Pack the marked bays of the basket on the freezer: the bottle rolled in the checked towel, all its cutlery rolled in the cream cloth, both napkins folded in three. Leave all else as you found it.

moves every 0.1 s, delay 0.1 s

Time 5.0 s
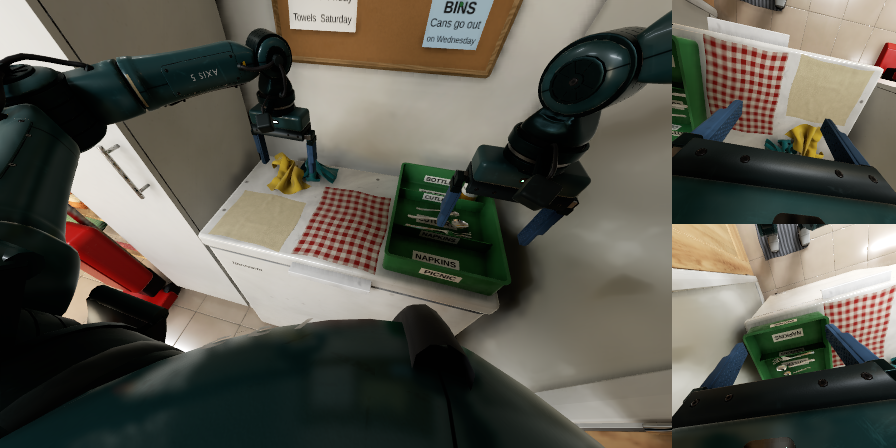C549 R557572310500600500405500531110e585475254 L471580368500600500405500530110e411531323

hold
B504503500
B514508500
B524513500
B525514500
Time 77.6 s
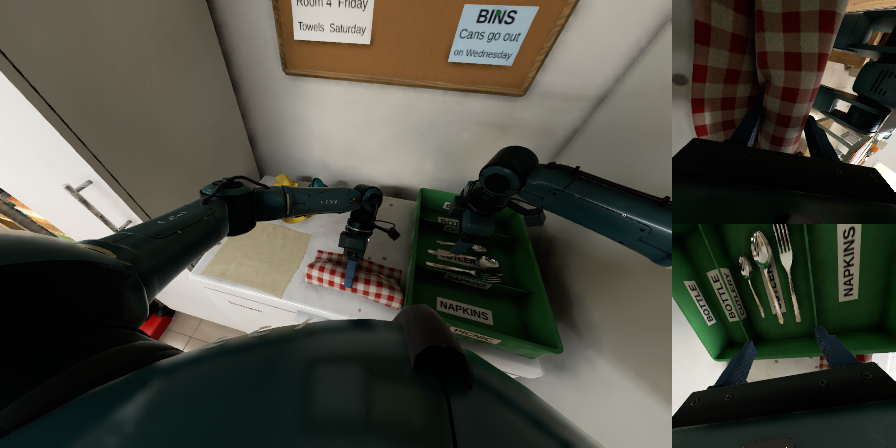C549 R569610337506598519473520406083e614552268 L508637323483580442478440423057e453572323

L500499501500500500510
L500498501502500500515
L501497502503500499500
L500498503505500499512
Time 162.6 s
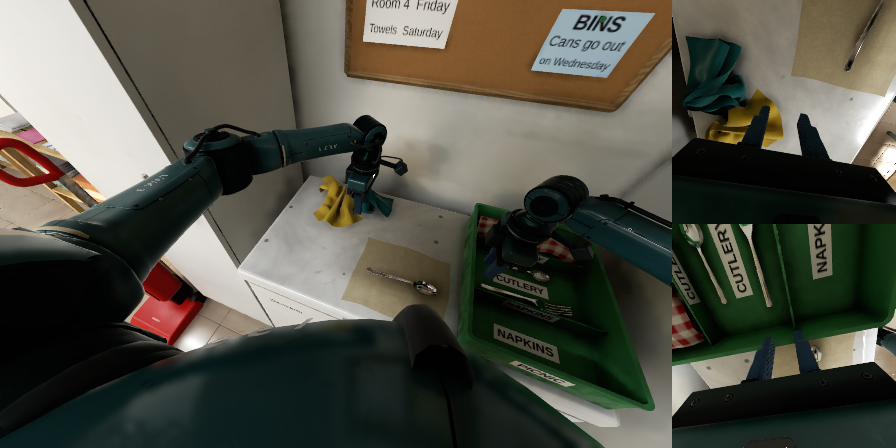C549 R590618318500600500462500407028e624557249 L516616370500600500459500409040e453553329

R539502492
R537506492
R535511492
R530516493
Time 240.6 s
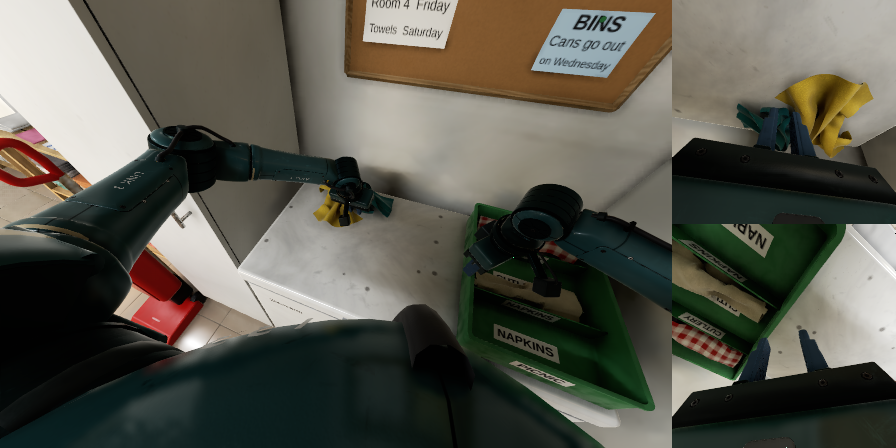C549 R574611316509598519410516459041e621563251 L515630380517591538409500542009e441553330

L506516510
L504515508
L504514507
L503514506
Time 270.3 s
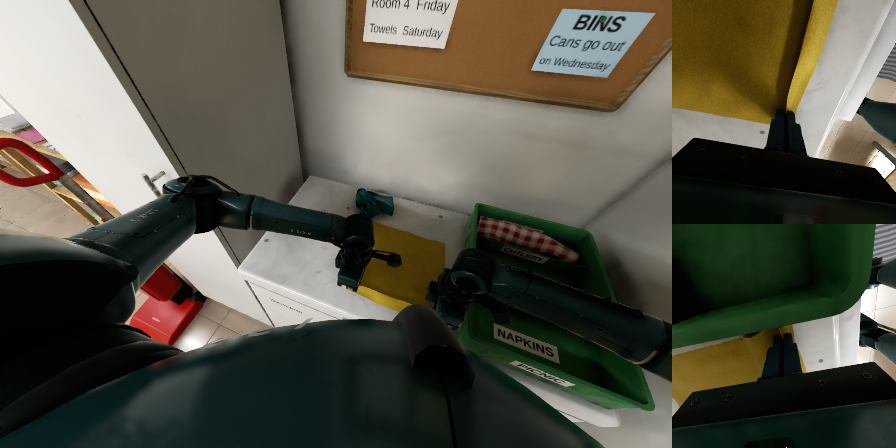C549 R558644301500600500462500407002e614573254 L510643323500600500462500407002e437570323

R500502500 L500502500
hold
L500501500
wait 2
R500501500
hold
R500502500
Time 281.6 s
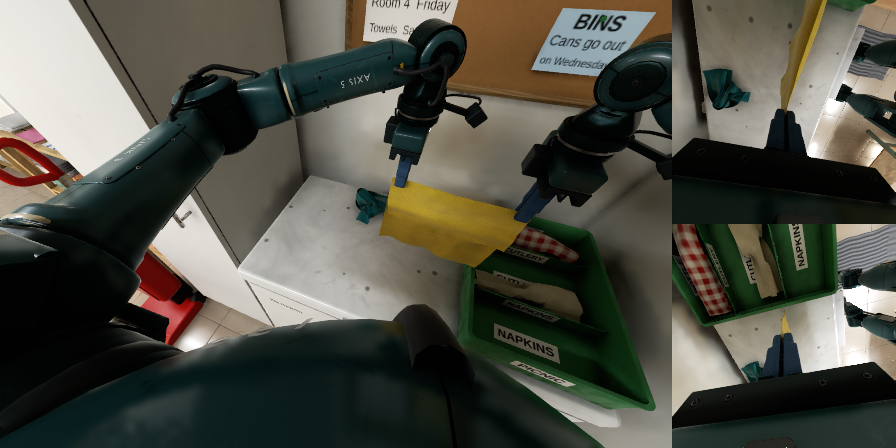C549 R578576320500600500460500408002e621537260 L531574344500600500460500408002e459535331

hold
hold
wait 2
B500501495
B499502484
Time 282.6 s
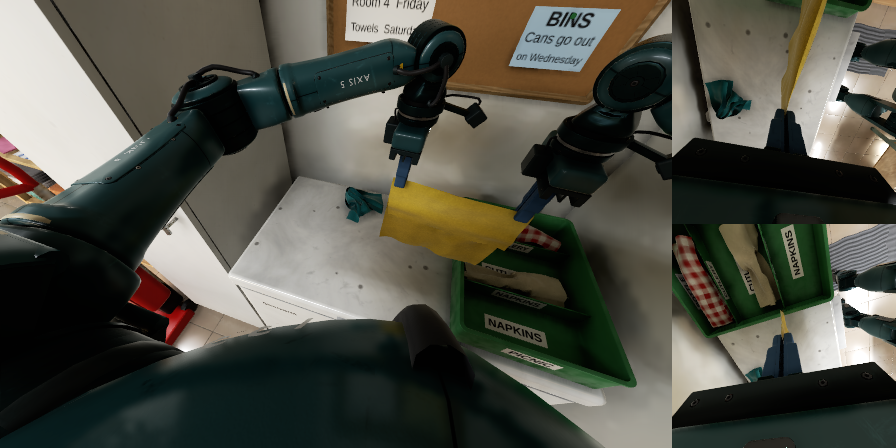C549 R578576320500600500460500408002e621537260 L531574344500600500460500408002e459535331

B496510427
B495510424
B496509425
B496509429
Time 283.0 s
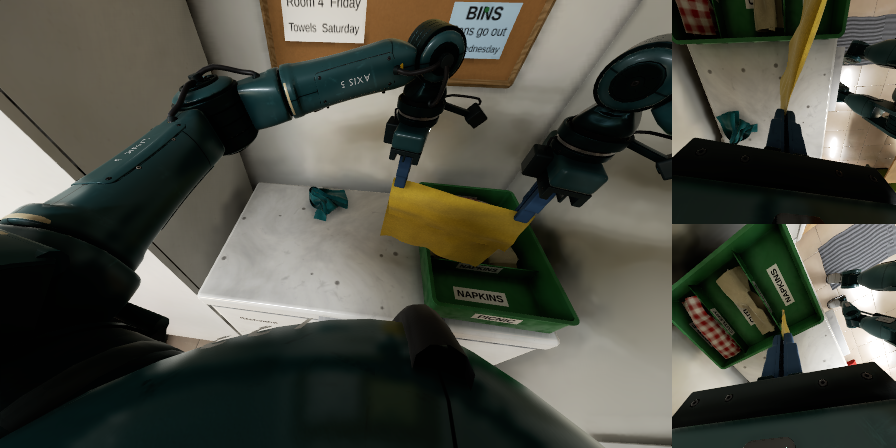C549 R578576320500600500460500408002e622537256 L531574344500600500460500408002e462535331

B497508435
B497507446
B498505458
B498503473
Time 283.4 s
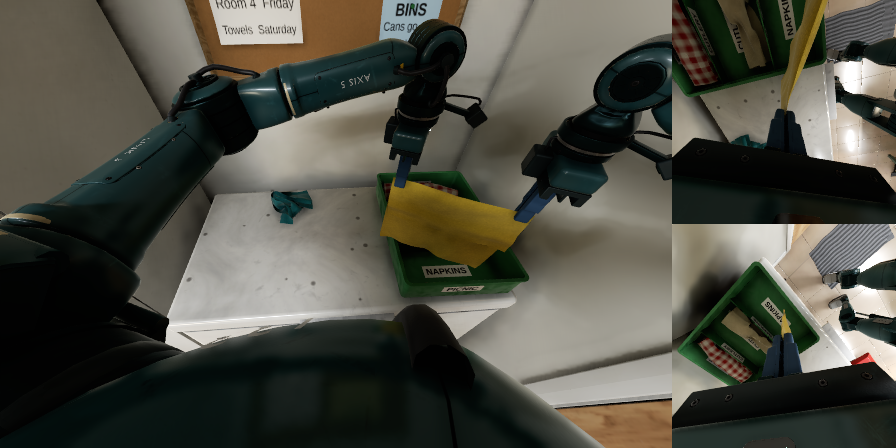C549 R578576320500600500460500408002e621537258 L531574344500600500460500408002e460535331

R500500501 B499501488
hold
hold
hold
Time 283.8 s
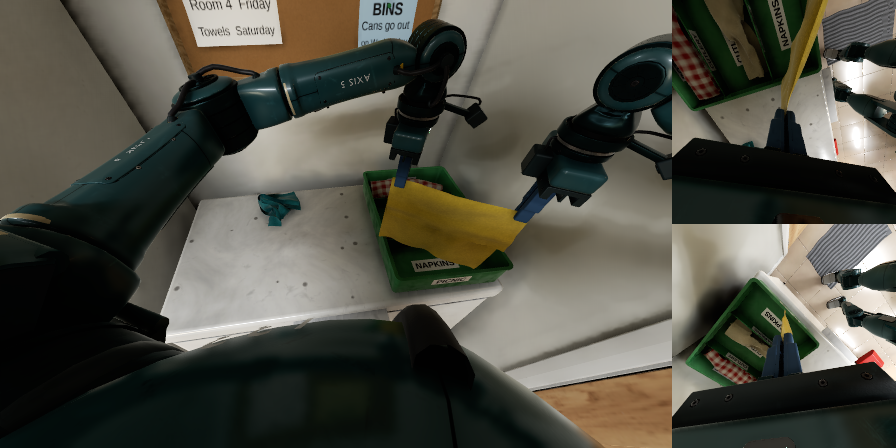C549 R578576320500600500460500408002e621537260 L531574344500600500460500408002e459535331

hold
hold
hold
hold
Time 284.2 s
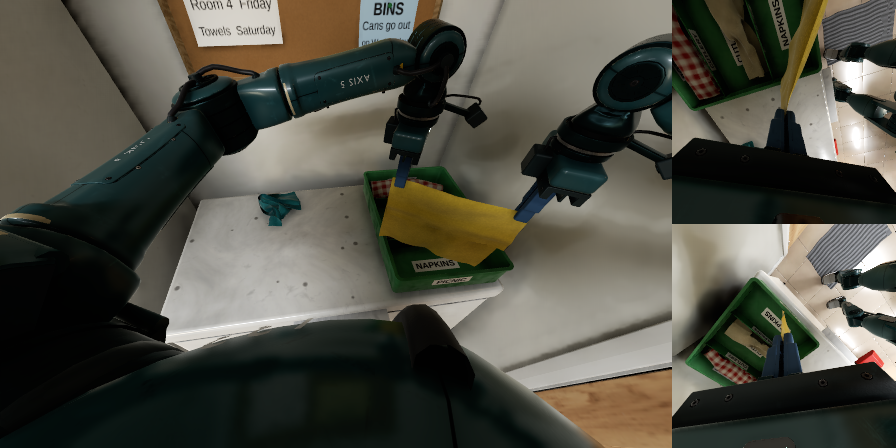C549 R578576320500600500460500408002e621537260 L531574344500600500460500408002e459535331

hold
R505500506500496500500 L502500499500496500500
R510499512500492500500 L505499498500493500500
R512499515500491500500 L506499498500491500500
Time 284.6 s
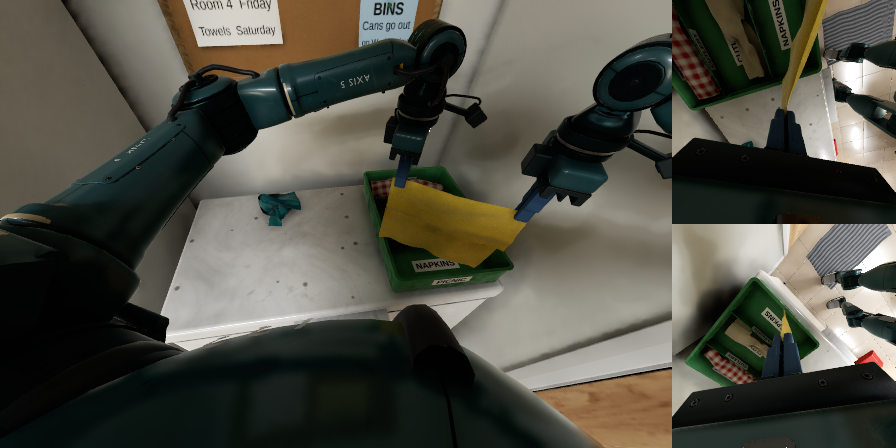C549 R580575322500600500463500407002e621537261 L532574344500600500464500407002e460535330

R512499515500491500500 L506500499500491500500
R512500515500491500500 L506500499500491500500
R511500515500491500500 L507500500500491500500
R511500515500491500500 L507500500500491500500
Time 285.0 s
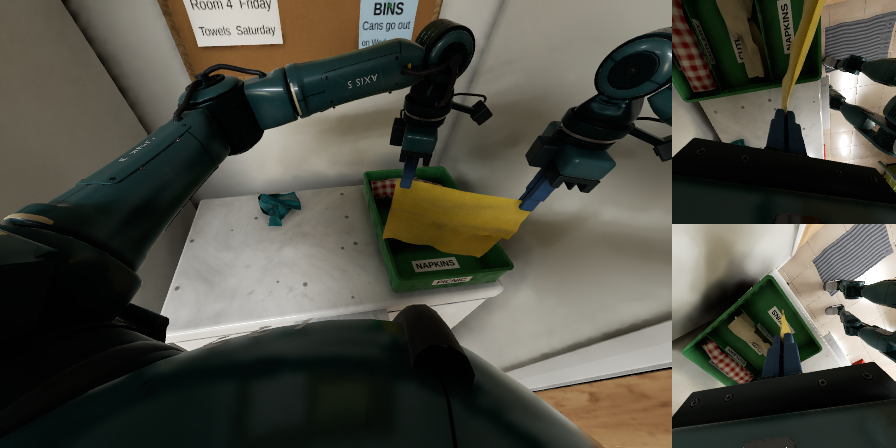C549 R585575329500600500478500403002e619537263 L535574343500600500477500403002e463535330

R511500516500491500500 L507501501500491500500
R511501516500491500500 L508501501500491500500
R510501516500491500500 L508501501501491500500
R510501516500492500500 L508501501501491500500
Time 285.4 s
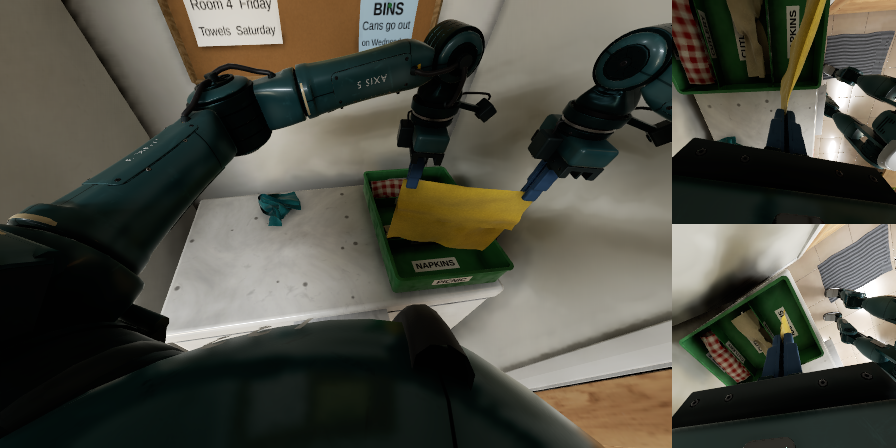C549 R589576335500600500489500401002e616536267 L538574344500600500489500401002e466535329

R510501516500492500500 L508501500500492500500
R510502516500491500500 L508502500500491500500
R509503516501491500500 L508504500500491500500
R509504517501491500500 L509505500500491500500
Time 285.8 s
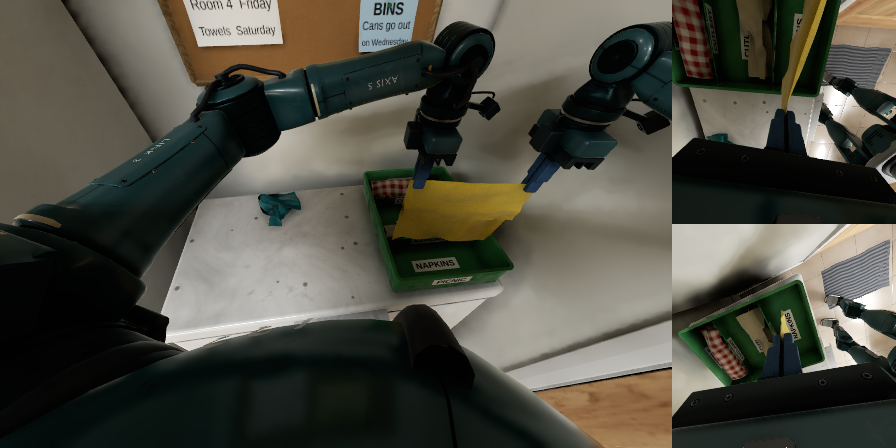C549 R593576342500600499502499400002e613536271 L541575344500600500502500400002e469535328

R508505515500491500500 L509505499500492500500
R505503510 L506503499500495500500
R502501504500498499500 L502501500500498500500
hold
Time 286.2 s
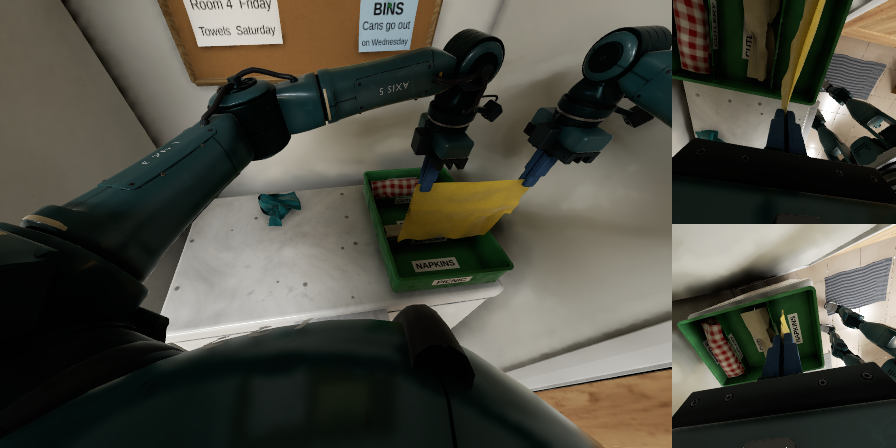C549 R596578347500600499511500401002e610536274 L544577344500600500511500401002e472535327

hold
hold
hold
hold
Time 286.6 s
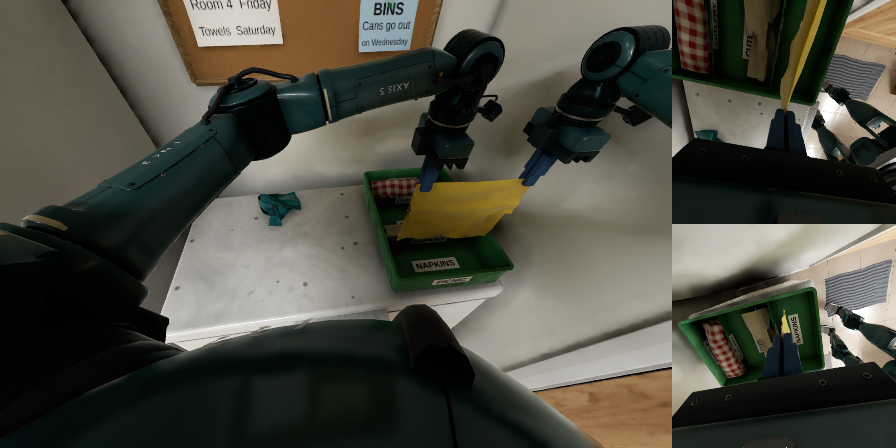C549 R596578347500600500512500401002e610536274 L544577344500600500511500401002e472535327

hold
hold
hold
hold
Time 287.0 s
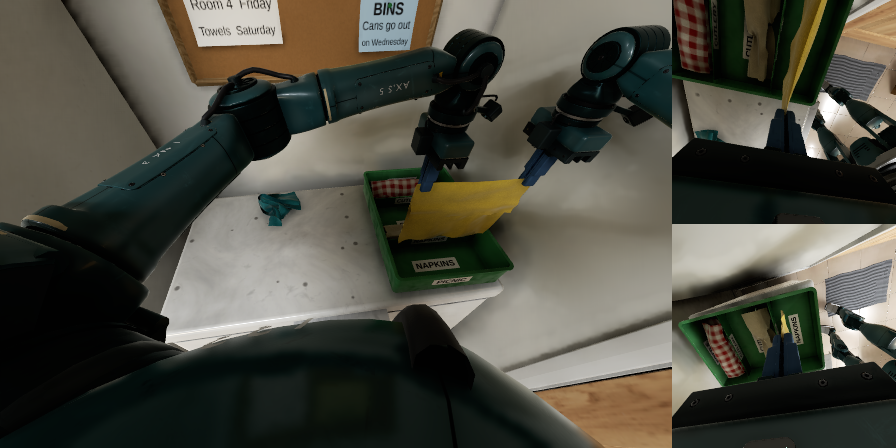C549 R596578347500600500511500401002e610536274 L544577344500600500511500401002e472535327

hold
hold
hold
hold
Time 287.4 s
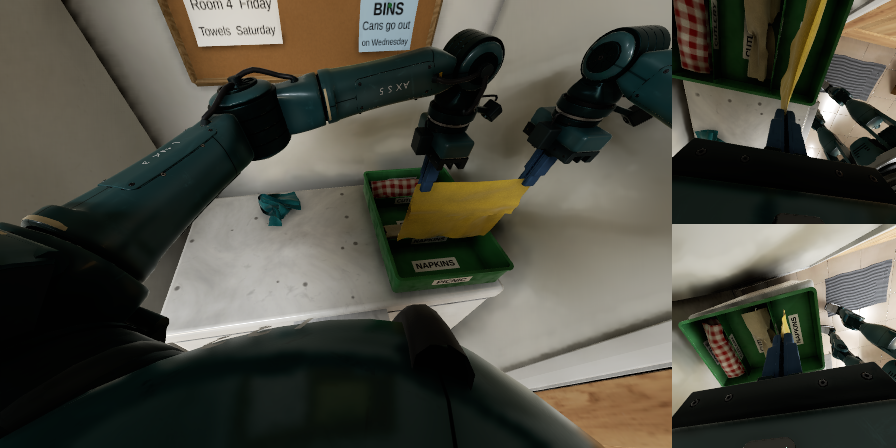C549 R596578347500600500511500401002e610536274 L544577344500600500511500401002e472535327

hold
hold
hold
hold
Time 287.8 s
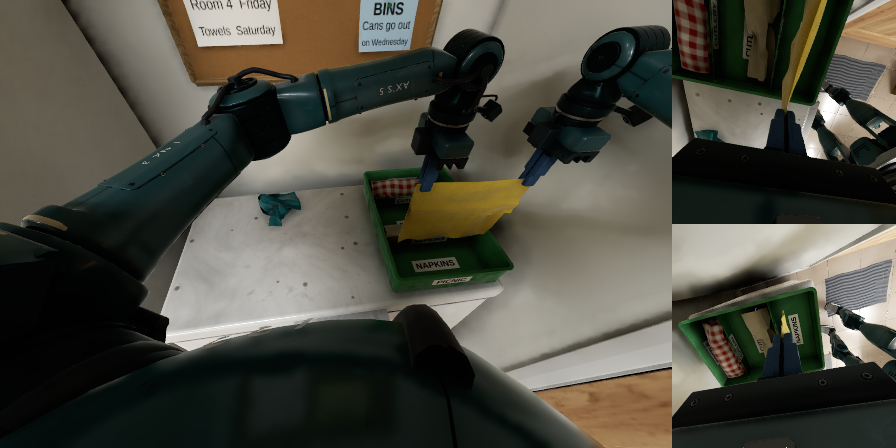C549 R596578347500600500511500401002e610536274 L544577344500600500511500401002e472535327

hold
hold
R500504500e501501499 L500504500e500505499
R500512500e501510498 L500512500e501512500
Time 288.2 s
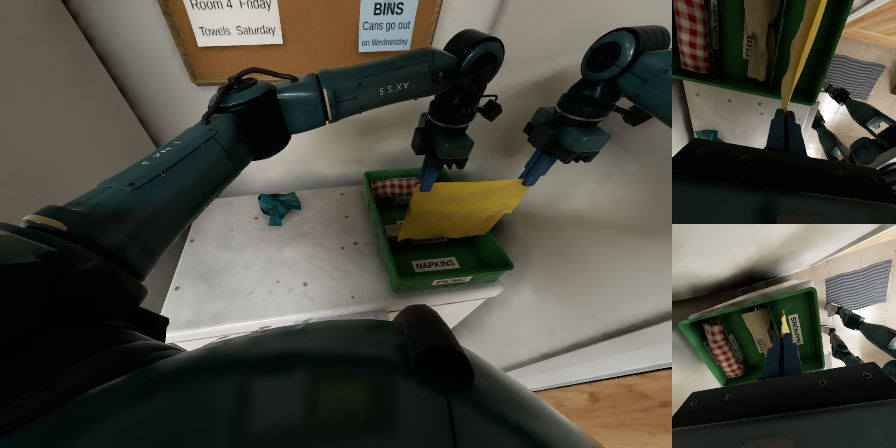C548 R596577347500600500512500401002e610535274 L544576344500600500511500401002e472535327

R500521500e501520499 L500521500e501520500
R500524500e501522499 L500524500e499521500
R500523500e501520499 L500523500e500521501
R500518500e501517499 L500518500e500518501
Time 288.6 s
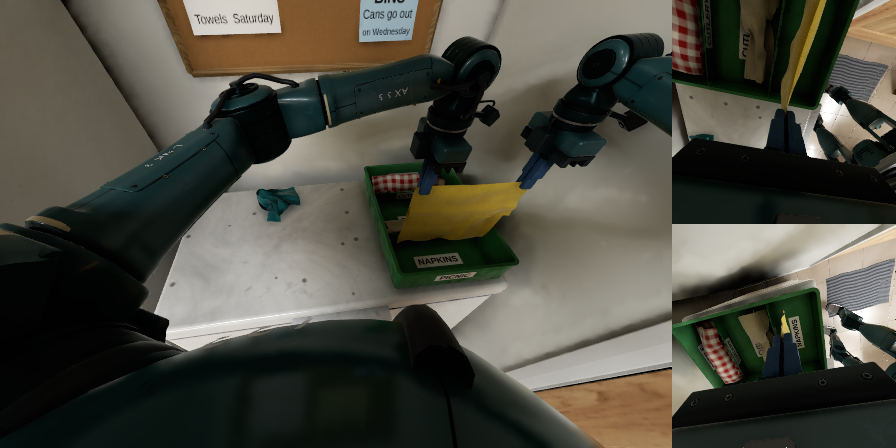C549 R596580347500600500511500401002e610537274 L544579344500600500511500401002e471537327

R500516500e500516500 L500516500e500516500
R500514500e500515500 L500514500e500515500
R500514500e500515500 L500514500e500515500
R500511500e500514499 L500511500e500513500
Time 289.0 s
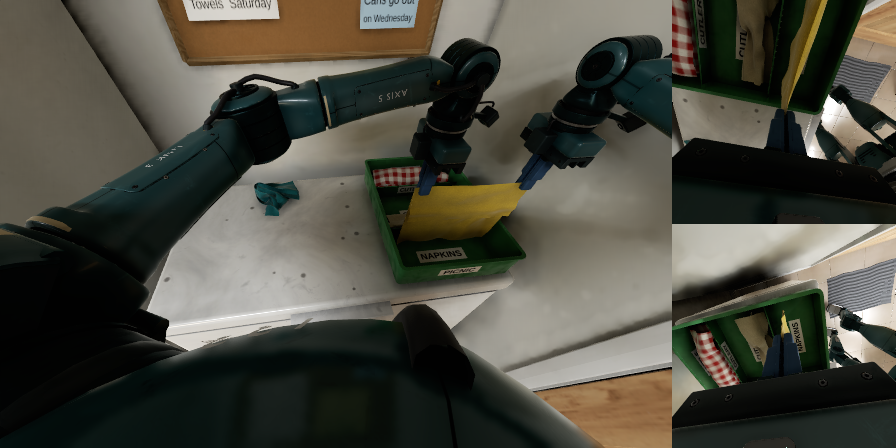C549 R596580347500600500511500401002e610537274 L544579344500600500511500401002e471537327

Re500509500 Le501507499
hold
hold
hold
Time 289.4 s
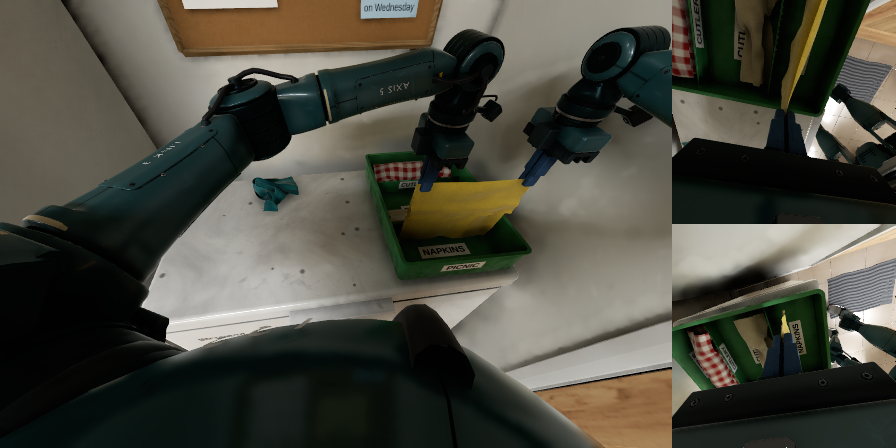C549 R596578347500600500511500401002e610536274 L544577344500600500511500401002e472536327

hold
R497502509 L498502506
R495502516 L496502511
R494502517 L495503512
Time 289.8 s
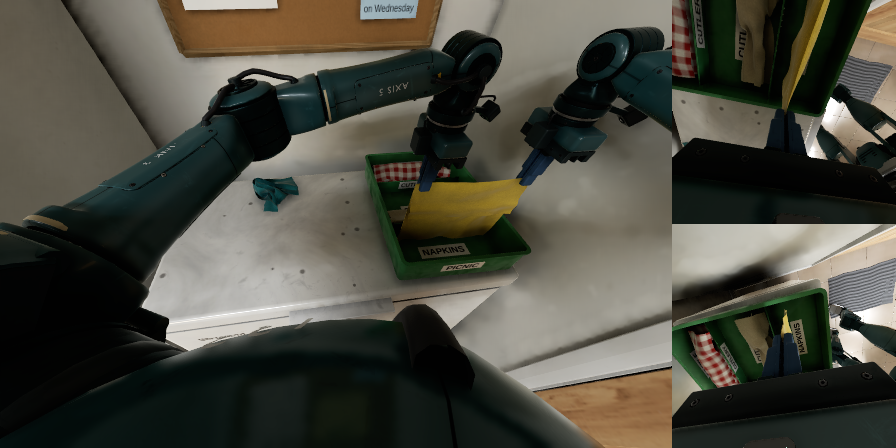C548 R595578350500600500511500401002e607535277 L543577346500600500511500401002e471536328

R496503513 L497503508
R498504506500500501500 L499504503499499500500
R500506501499500501500 L500506499
R501509496498500500500 L500509494498500500500
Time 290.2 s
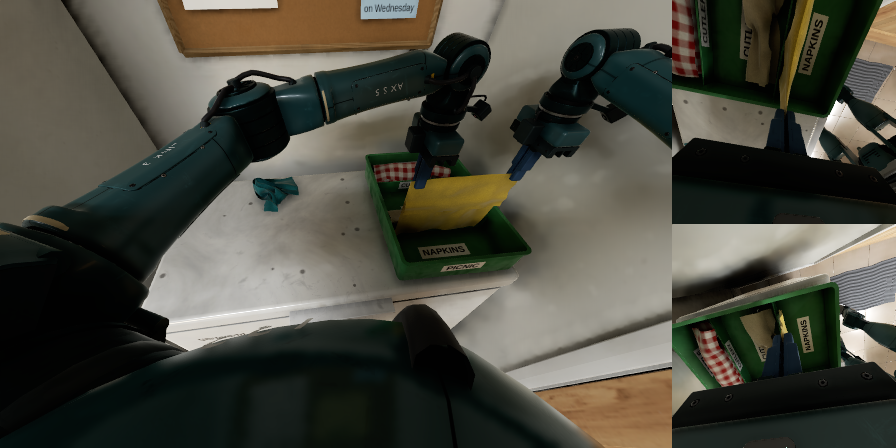C549 R594581353500600499511499401002e604536280 L542579347500600499512499401002e471537328

R501511491498500499500 L501511490497500500500
R501512488497500499500 L501512488496500500500
R502512486497500500500 L502512486497500499500
R501513485496500500500 L501512485497500499500
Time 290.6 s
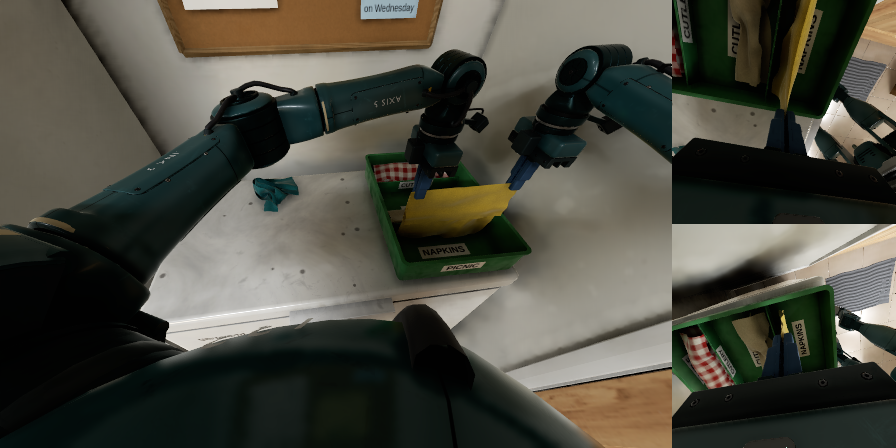C549 R595586348500600495511495401002e606538277 L543584342501600495512495401002e470540328

R502513485496500500500 L501512485496500500500
R501513485496500500500 L502513484496500500500
R502514485496500500500 L502514484496500499500
R502515485496500499500 L502515484496500499500
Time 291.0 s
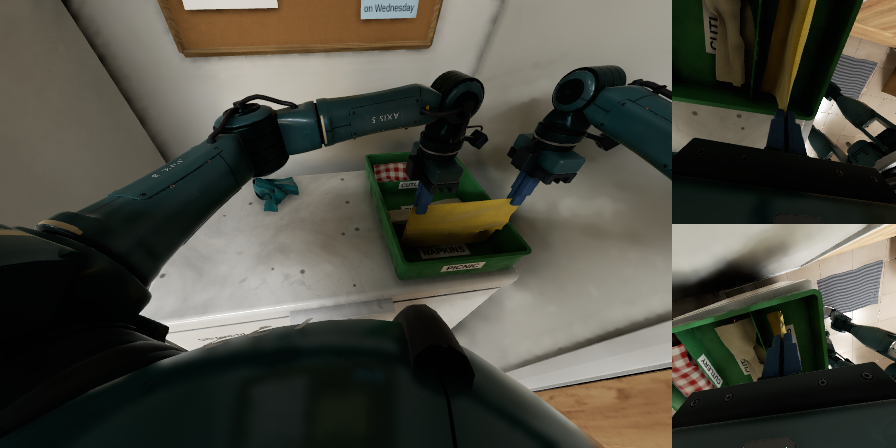C549 R595591342501599490512490401002e609542274 L543589337501599490512490401002e469544328

R502516485496500499500 L501515485496500500500
R501516484496500500500 L502516485496500500500
R502515485496500500500e506504494 L502516485496500499500
R502515485496500500500 L502515485496500499500
